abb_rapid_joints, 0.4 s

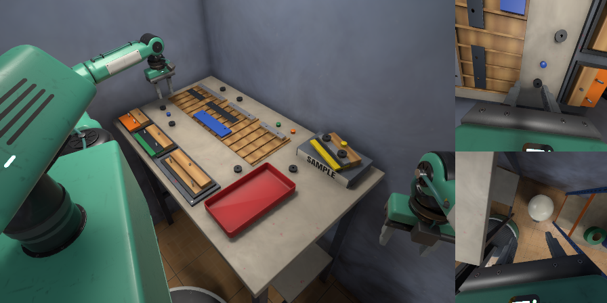R joints 109 34 -105 96 -75 84 15, 604 -151 119, 0 -1 -100, 70 -71 1, 61. L joints 88 108 -84 89 90 -94 -93, 314 775 80, 0 0 -100, -97 -26 1, 44. Torso joints 551. Base. Camera 216 -269 652, 23 69 -68, 92 -39 -9
T_ROB_R: MoveAbsJ [108.7,34.0,-105.2,96.0,-75.4,84.4,14.9], vmax, fine, tool0;
T_ROB_R: g_MoveTo 60.6;
T_ROB_L: MoveAbsJ [88.4,107.5,-84.2,88.9,90.3,-94.5,-93.4], vmax, fine, tool0;
T_ROB_L: g_MoveTo 44.4;
Set_torso [551.1];
Set_base [0.0,0.0,0.0];

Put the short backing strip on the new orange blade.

T_ROB_R: MoveAbsJ [108.9,34.1,-105.1,96.1,-75.2,84.5,14.9], vmax, fine, tool0;
T_ROB_L: MoveAbsJ [86.3,89.5,-80.7,67.8,87.7,-94.7,-96.7], vmax, fine, tool0;
T_ROB_L: g_MoveTo 41.4;
Set_torso [550.1];
